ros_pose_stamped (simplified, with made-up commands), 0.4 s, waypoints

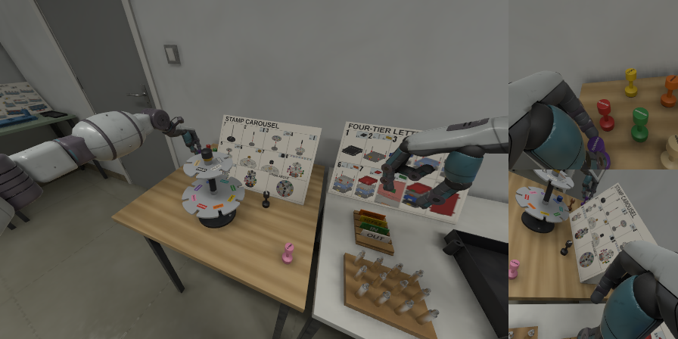R 621 -160 259, 0 0 -100, 52 86 1, 23, tips 21 28 154, 23 88 155, 8 54 92. L 873 613 71, 11 -32 -94, -94 -33 0, 9, tips 21 -37 153, 24 -78 155, 9 -54 92. Base. Head 22 35. Camera 256 34 498, 76 31 -57, 38 -92 0
right_pose: {position: {x: 0.6212, y: -0.1597, z: 0.2590}, orientation: {x: 0.269, y: 0.963, z: 0.002, w: 0.002}}
right_gripper: {position: 0.0227}
right_thumb: {thumb_x: 0.0213, thumb_y: 0.0281, thumb_z: 0.1535}
right_index: {index_x: 0.0226, index_y: 0.0882, index_z: 0.1545}
right_middle: {middle_x: 0.0084, middle_y: 0.0541, middle_z: 0.0924}
left_pose: {position: {x: 0.8732, y: 0.6133, z: 0.0711}, orientation: {x: 0.803, y: -0.569, z: 0.142, w: 0.101}}
left_gripper: {position: 0.0085}
left_thumb: {thumb_x: 0.0211, thumb_y: -0.0372, thumb_z: 0.1534}
left_index: {index_x: 0.0236, index_y: -0.0781, index_z: 0.1554}
left_middle: {middle_x: 0.0088, middle_y: -0.0540, middle_z: 0.0924}
base: {forward: 0.0000, left: 0.0000, turn_left: 0.000}
head: {pan: 0.392, tilt: 0.609}

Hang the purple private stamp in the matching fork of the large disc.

right_pose: {position: {x: 0.6214, y: -0.1597, z: 0.2588}, orientation: {x: 0.269, y: 0.963, z: 0.002, w: 0.001}}
right_gripper: {position: 0.0226}
right_thumb: {thumb_x: 0.0213, thumb_y: 0.0276, thumb_z: 0.1531}
right_index: {index_x: 0.0227, index_y: 0.0878, index_z: 0.1545}
right_middle: {middle_x: 0.0084, middle_y: 0.0542, middle_z: 0.0927}
left_pose: {position: {x: 0.8733, y: 0.6133, z: 0.0711}, orientation: {x: 0.803, y: -0.569, z: 0.142, w: 0.101}}
left_gripper: {position: 0.0000}
left_thumb: {thumb_x: 0.0243, thumb_y: -0.0631, thumb_z: 0.1438}
left_index: {index_x: 0.0279, index_y: -0.0511, index_z: 0.1447}
left_middle: {middle_x: 0.0088, middle_y: -0.0539, middle_z: 0.0868}
base: {forward: -0.0001, left: -0.0001, turn_left: 0.000}
